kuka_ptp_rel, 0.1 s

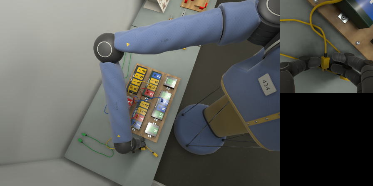R joints 83 22 -122 95 -56 -10 -11, 692 -75 855, 0 0 -100, -99 11 0, 23, tips 0 -24 158, 15 22 160, -15 22 160. Torso joints 938. Base. Camera 607 -16 2005, -8 -31 -95, -92 38 -5

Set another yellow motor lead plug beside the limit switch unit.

PTP_REL {A1 -0.03, A2 0.03, A3 -0.02, A4 -0.04, A5 0.04, A6 0.00, A7 -0.07}
GRIP(23.0)
